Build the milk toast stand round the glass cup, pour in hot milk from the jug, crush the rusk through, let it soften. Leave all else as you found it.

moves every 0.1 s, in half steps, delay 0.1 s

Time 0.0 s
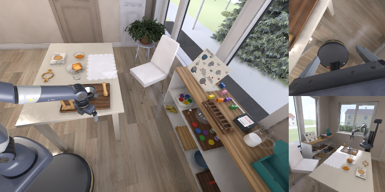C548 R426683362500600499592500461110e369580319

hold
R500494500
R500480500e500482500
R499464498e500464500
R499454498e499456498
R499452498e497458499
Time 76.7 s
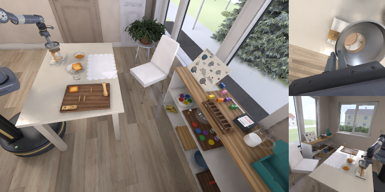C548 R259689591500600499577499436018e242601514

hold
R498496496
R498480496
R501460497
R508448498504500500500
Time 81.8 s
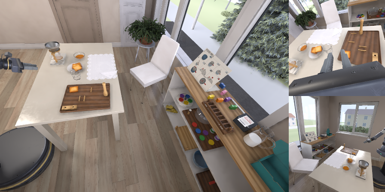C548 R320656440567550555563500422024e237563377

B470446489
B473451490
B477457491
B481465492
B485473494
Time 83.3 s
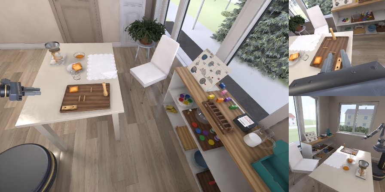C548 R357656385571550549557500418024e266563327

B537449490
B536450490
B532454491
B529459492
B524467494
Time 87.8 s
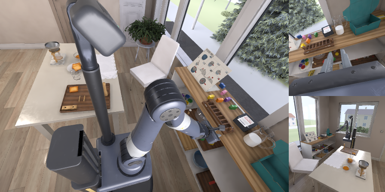C548 R621656330584550521524500403024e516563306

B517494496
B512495497
B506497498
hold
hold
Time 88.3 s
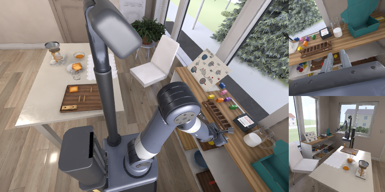C548 R628656328584550520522500403024e525563304

hold
hold
R513514502501500497540
R529530507501500493540
R544550510503500489540
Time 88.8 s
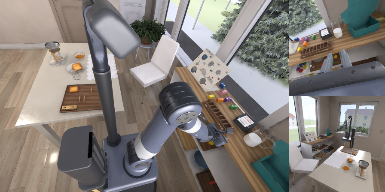C548 R631660329586548520523500403036e531565306

R549564510504500486540
R548574508503500485540
R540572506503502485540
R524560503502502487540
R512540501501500493532
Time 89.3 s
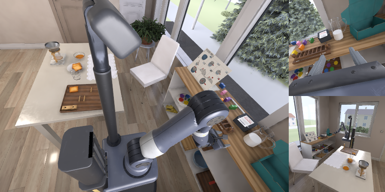C548 R642677331591537521522500402076e556576311

R504520500500500496500
R501506497
hold
hold
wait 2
R498498501
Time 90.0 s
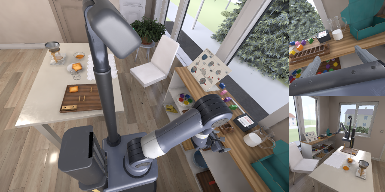C548 R643681331592534521522500402104e563581313

hold
hold
hold
B503501499
B512504497
B524508494
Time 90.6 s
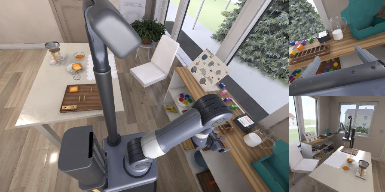C548 R644681331592534520522500402104e563581313

B536511491
B546514489
R503502501 B553516488
B557518486
B559518485
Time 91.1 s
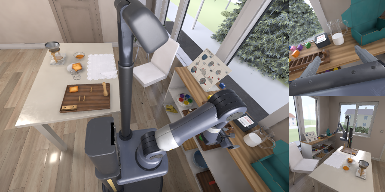C548 R664681337592534517518500402104e583581321

B557517486
B554516487
B546514489
B538512491
B526509493
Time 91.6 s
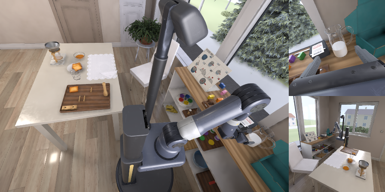C548 R694681343593534512513500401104e612581332

B514505496
hold
hold
hold
hold
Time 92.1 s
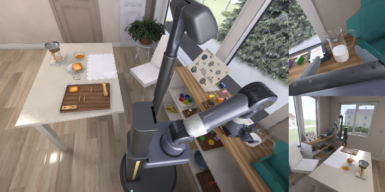C548 R700681345593534511512500401104e618581335

hold
hold
R513510500
R529524503
R543536504
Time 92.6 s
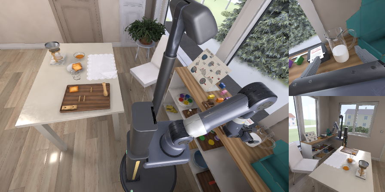C548 R702682345593534511512500401104e620582335

R550540505
R548534504
R543524504
R540518503
R538516502
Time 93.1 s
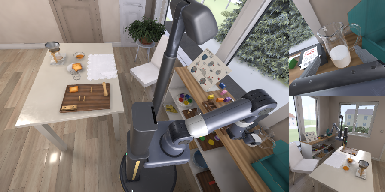C548 R715691346593534511512500401104e630592336

R539514504
R539512504
R539512504
R539514504
R536512503
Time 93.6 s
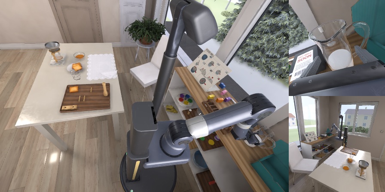C548 R727696348593534511512500401104e637601337

R530510502
R516504500
R503500501
hold
hold
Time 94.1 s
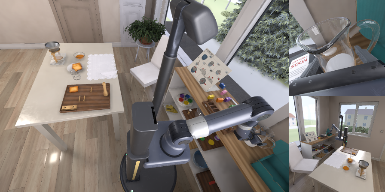C548 R733698348593534511512500401104e639604337

R499498498500500500468
hold
hold
hold
hold
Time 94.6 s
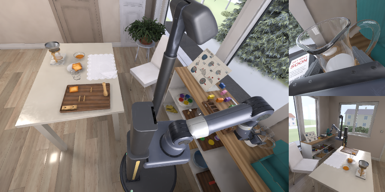C548 R733698348593534511512500401090e639604337

hold
R497496499
R497486499
R497472499
R492456498
R483450498
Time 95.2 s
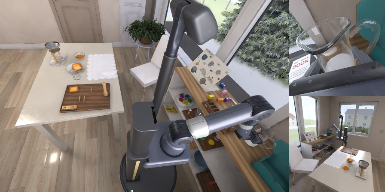C548 R733695348593535511512500401090e638602337

R463446495
R446442493
R433446490
R429454491
R426456490
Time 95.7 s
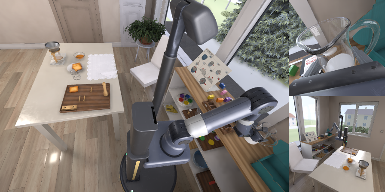C548 R719682347593535511512500401090e627588335

R426456490
R425458491
R427458492
R427456492
R426454490
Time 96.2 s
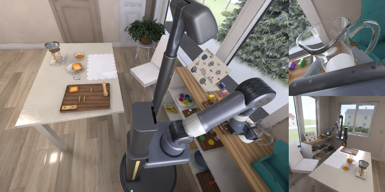C548 R697670344593535511512500401090e607573333

R429450491
R439448492
R458452493
R475458495
R487474498
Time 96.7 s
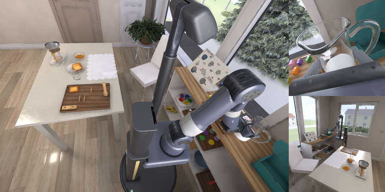C548 R684659342593535511512500401090e590566331

hold
R500496500
hold
R499494498
B498500500
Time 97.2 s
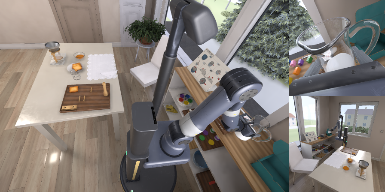C548 R683658342593534511512500401090e586565330

B494501501
B489502502
B485503503
B481503504
B478503505
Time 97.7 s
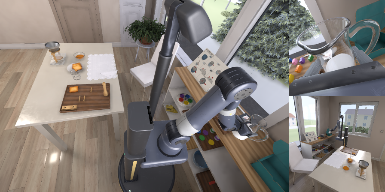C548 R678657344593534512513500401090e582564331

B474504506
B470505506
B465506507
B462506508
B458507509
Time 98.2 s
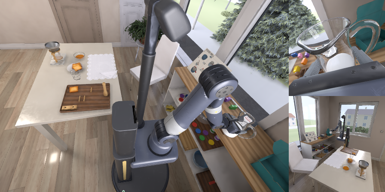C548 R661657347593534514515500401090e566564332

B455508509
B452508510
B449508511
B446509512
B444509512
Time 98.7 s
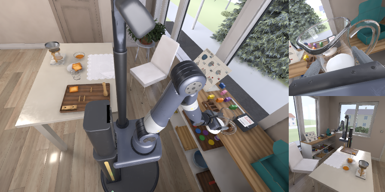C548 R630657353592534518519500402090e534564334

B441509512
B439510512
B436511513
B433511514
B431511515
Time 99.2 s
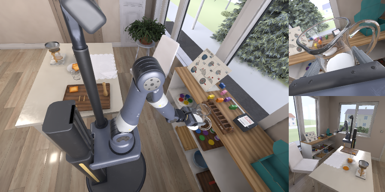C548 R598658358591534522524500403090e506564334

B431511515
B430511515
B429511515
B427511515
B428511515
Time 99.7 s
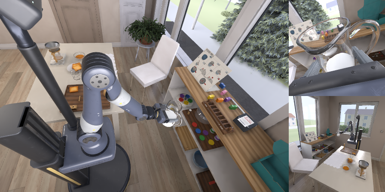C548 R551657362590534528530500405090e458564332

B427512515
B427512515
B427512515
B426511515
B428511515
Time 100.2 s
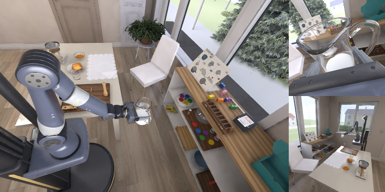C548 R512657363588534533535500406090e425564329

B429511515
B430511515
B431511515
B433511514
B435511513
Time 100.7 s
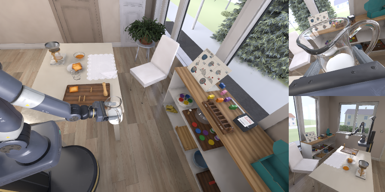C548 R466657361586534538541500409090e377564321

B436510513
B438510513
B440509513
B444509512
B447509511
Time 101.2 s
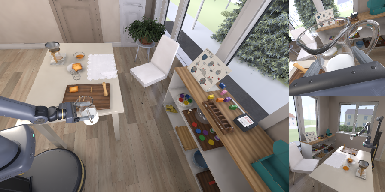C548 R431657358584534542545500411090e344564314

B449509511
B452508510
B455507509
B459506508
B462506508
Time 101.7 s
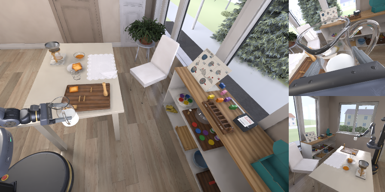C548 R406657355582534545548500412090e322564308

B467506507
B470505506
B475504506
B478503505
B482503504
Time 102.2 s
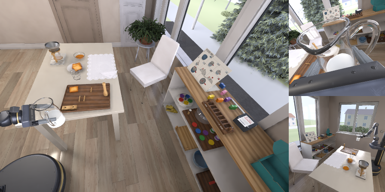C548 R387657352581534547550500414090e303564302

B486503503
B491502502
B495501501
B498502500
B497509501
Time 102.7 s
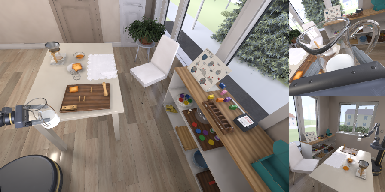C548 R382657351581534548551500414090e298564301

B495520504
B492533507
B489544508
B486552509
R496496500 B484557511
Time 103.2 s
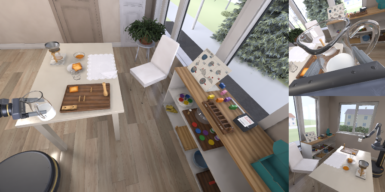C548 R369657365580534550553500415090e288564311

B484559511
B484560511
B485559511
B486554511
B488547509
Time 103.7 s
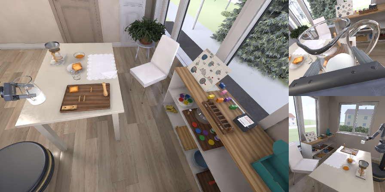C548 R340657393578534553556500417090e262565335

B490539507
B492528505
B495516503
B499507502
B504510502
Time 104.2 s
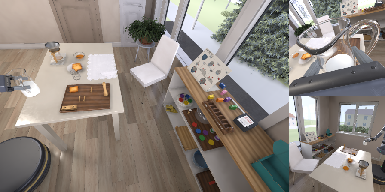C548 R326657406577534554558500419090e247564349

B509522504
B513536507
B516546510
B519552511
B520556512
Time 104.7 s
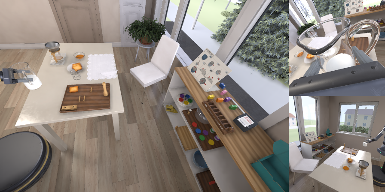C548 R319657426575534556560500420090e242564364

B520555512
B518551511
B515543509
B512534507
B508522505
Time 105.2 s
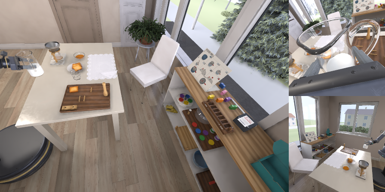C548 R307658459573534559563500423090e232565394

hold
hold
hold
hold
hold
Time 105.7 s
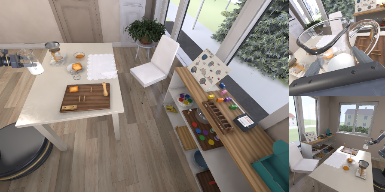C548 R305657462572534560564500423090e230564400

hold
hold
R512492514501502497500
R524486532499502494500
R535482552500504491500
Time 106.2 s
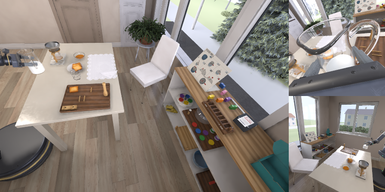C548 R308656466574533559563498422090e231565402

R539478563500506491500
R538480570500506491500
R533482573501504493500
R527484579501504493500
R520486580
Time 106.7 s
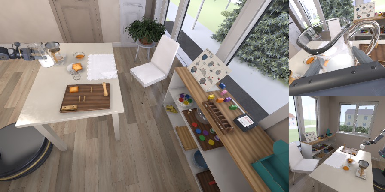C548 R317653484578528556559494420090e236569412

R512488582501502497500
R506490583
R498496585
R493498583500500500500
R487498582
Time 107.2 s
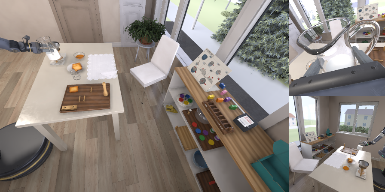C548 R319652508579527555558494419090e239576425

R482500580499498503500
R475504580500496504500
R471504577500496504500
R467506577500496504500
R464506576500494504500
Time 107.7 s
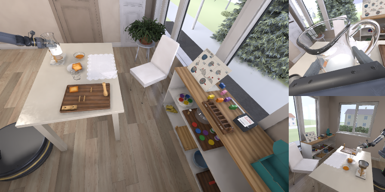C548 R313654531577530556560496420090e239583437

R459510572497494504500
R456514567496494500500
R457518559495492498500
R466518546493494499500
R479512525491496496500
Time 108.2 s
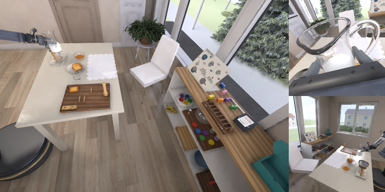C548 R303659551573533559565494424090e235592449

R490508507488498491500
R497510499486500487500
R497516499483500484500
R496518500482500483500
R496518500482500483500
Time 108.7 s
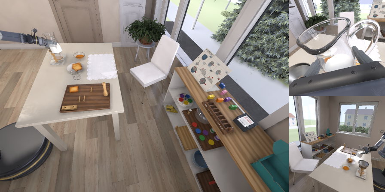C548 R301664553576533555563476426090e234597453

R496518500479500482500
R494520501479500482500
R493518504479500482500
R491516505479498482500
R493510504483500484500
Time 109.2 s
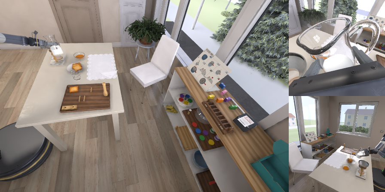C548 R299671555582530549557452434090e233604459

R495506503486500487500
R495502503486500487500
R494500501486500487500
R493498504486500487500
R491498505483500486500
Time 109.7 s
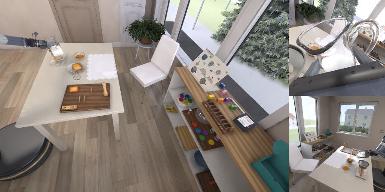C548 R297674557586526545550435442090e231610463

R490498507482500483500
R490498507479500482500
R491498505482500483500
R493496504483498484500
R496496502486498487500
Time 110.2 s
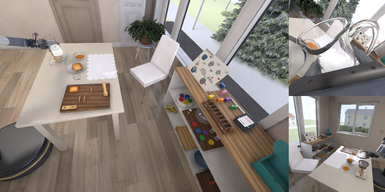C548 R295674559589521541540420454090e229615466

R496494500487500489500
R496494500487500489500
R495492503487500489500
R496490500490500490500
R496490500493500492500
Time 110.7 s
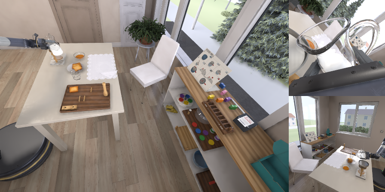C548 R294674561591516539531412464090e228618468

R499494498495500496500
hold
R500494496
hold
hold
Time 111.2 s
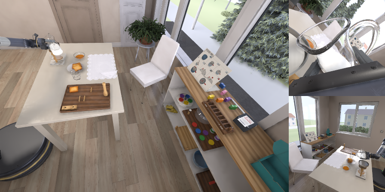C548 R294674561591515539529410467090e227619468

hold
hold
R500494496
hold
hold
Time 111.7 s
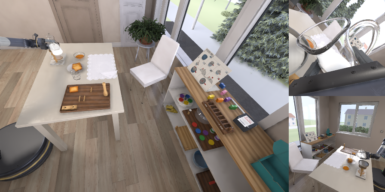C548 R294674561591515539529410467090e227618468

hold
hold
hold
hold
hold
